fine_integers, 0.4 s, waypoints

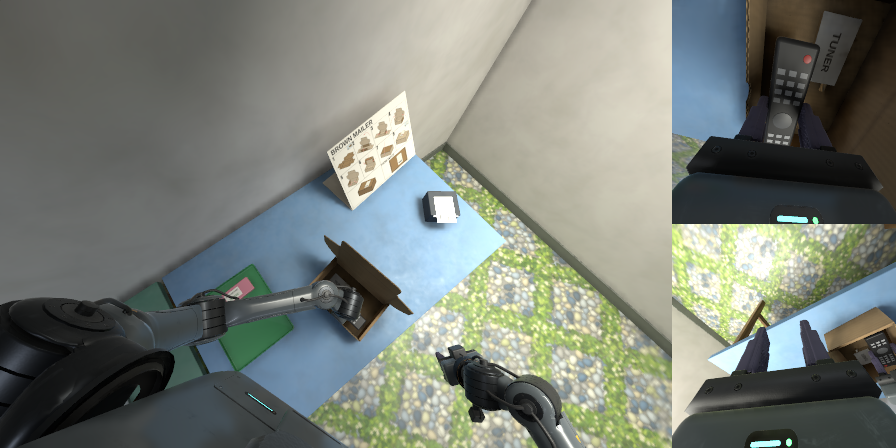R 292 -290 1009, 18 0 -98, -69 71 -13, 44. L 265 23 874, -1 1 -100, 97 -23 -1, 44. Base. Camera 209 28 1811, 32 18 -93, 49 -87 0
29181,-28973,100859,-11367,27516,-1052,4438,26524,2297,87398,-24552,-19461,14,4353,0,0,0

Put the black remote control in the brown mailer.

29212,-29079,100825,-11382,27539,-1081,4438,26499,2390,82244,-24566,-19543,42,3761,12,20,-2
